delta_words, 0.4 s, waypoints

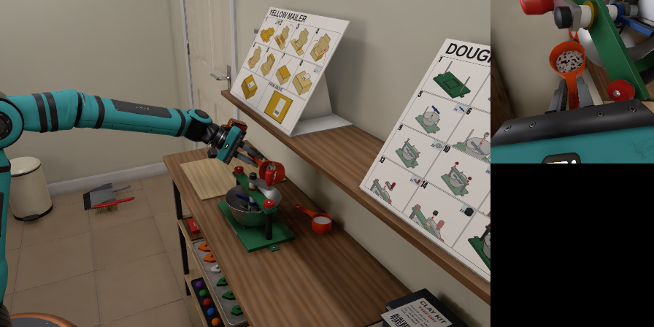R 26 554 1120, 86 48 -19, -48 88 2, 20. Base. Camera 722, -1 45 89, 100 2 0

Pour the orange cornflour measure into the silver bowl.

R left 1 down 1 near 6 tipaway 9 cw 1 tipright 5 close 20 B500500500
